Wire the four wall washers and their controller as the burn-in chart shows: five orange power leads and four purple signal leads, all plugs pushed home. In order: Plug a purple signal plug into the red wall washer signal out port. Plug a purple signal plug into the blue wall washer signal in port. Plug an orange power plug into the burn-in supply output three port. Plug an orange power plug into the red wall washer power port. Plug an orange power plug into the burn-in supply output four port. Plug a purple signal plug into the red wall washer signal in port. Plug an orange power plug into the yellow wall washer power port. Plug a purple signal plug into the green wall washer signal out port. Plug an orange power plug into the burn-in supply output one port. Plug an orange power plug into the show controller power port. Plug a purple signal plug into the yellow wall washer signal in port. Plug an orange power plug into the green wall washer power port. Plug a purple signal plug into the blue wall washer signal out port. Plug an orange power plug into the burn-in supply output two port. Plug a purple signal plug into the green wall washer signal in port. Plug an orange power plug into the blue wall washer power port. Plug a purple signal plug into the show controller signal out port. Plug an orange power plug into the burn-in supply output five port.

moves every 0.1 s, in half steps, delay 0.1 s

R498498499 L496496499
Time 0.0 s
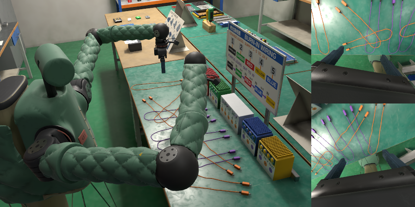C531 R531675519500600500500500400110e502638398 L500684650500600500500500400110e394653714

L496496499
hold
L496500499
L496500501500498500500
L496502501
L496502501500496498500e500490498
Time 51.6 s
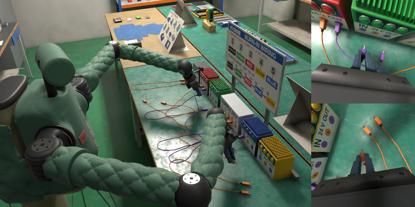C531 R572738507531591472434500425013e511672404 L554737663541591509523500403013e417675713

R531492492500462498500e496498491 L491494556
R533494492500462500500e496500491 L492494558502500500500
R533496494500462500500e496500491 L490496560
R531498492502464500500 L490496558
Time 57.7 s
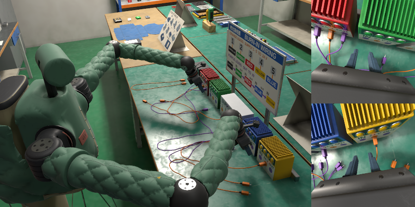C531 R589732518542590508520500402031e510669401 L559734660542590509521500402031e425673711

R468494535 L506512402500502500500e572488476
R470492530 L506514416
R479492522500502500500 L503512439
R485494514 L500512461
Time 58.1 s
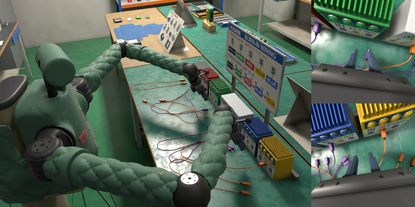C531 R583731525542591508520500402031e511669404 L561737641542590509521501402031e435672708

L500504482
hold
L498496499
hold
L498504499500502500500
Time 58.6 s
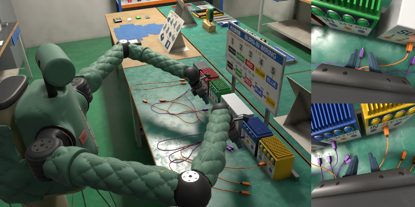C531 R582731526542591508519499402031e511669405 L561739638542590509520500402031e437672707

L498518499500506500500
L496536499500508500500
L496548499500508500500
L496548499500506500500
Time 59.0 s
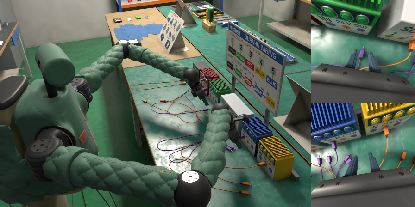C531 R582731526542591508519499402031e511669405 L561744638542591507516500401031e437674707

L498536499
L498524499
L498512499
L498504499
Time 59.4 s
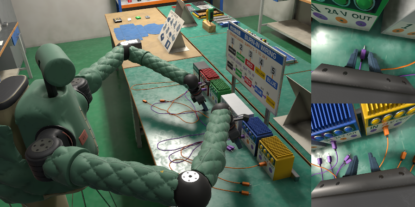C531 R582731526542591508519499402031e511669405 L561752638542591506515500401031e437676707

hold
hold
L498496499500500500469
hold
hold
